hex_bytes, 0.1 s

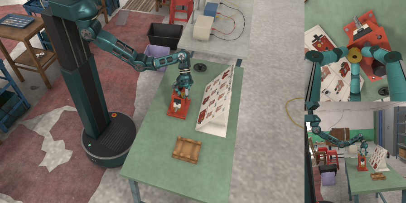R 168 1026 968, 0 100 1, -19 -1 98, 29, tips 0 -24 152, 19 11 152, -19 11 152. Base. Camera 1233, -2 75 66, 100 2 0

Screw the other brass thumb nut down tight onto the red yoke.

8087F37FF8167F45F2D5080081480E7DC7E881881F7ED810800800800
